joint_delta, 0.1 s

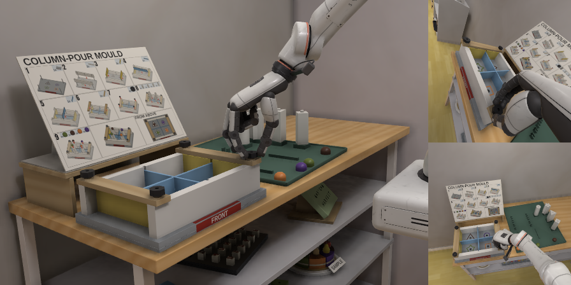R joints -2 -2 135 47 30 -89, 509 110 129, 0 1 -100, 80 60 1, 21, tips 18 46 176, 34 87 177, 9 89 178, -15 61 80, -31 59 72. Torso joints 572. Base. Camera -125 1073 426, 60 -77 -23, -79 -61 -4

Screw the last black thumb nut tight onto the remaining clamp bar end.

R500500497493498507499t500499500i500501500m500501500r500499500l501500500 B500500500
